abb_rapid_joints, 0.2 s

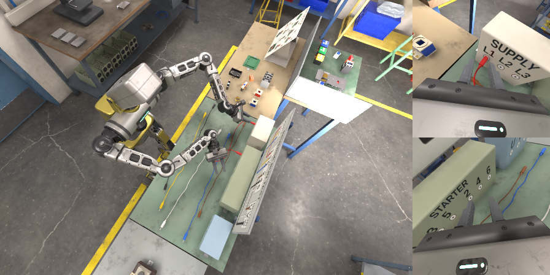R joints 75 -7 -83 65 19 -110 -77, 572 -13 112, 62 -55 -56, -67 -74 -1, 32. L joints 99 61 -119 103 27 -59 -84, 583 388 95, 75 35 -55, 43 -90 1, 32. Torso joints 405. Base. Camera 589 -338 1154, -16 40 -90, 89 46 5
T_ROB_R: MoveAbsJ [75.3,-7.2,-83.2,65.4,19.1,-110.2,-77.4], vmax, fine, tool0;
T_ROB_R: g_MoveTo 32.5;
T_ROB_L: MoveAbsJ [99.2,61.0,-118.7,102.7,27.4,-58.8,-83.8], vmax, fine, tool0;
T_ROB_L: g_MoveTo 32.4;
Set_torso [405.1];
Set_base [0.0,0.0,0.0];

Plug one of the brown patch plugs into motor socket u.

T_ROB_R: MoveAbsJ [75.7,-4.4,-82.6,64.2,20.6,-114.6,-73.7], vmax, fine, tool0;
T_ROB_L: MoveAbsJ [98.3,56.9,-117.2,102.6,29.5,-69.2,-78.0], vmax, fine, tool0;
Set_base [0.2,0.1,0.0];
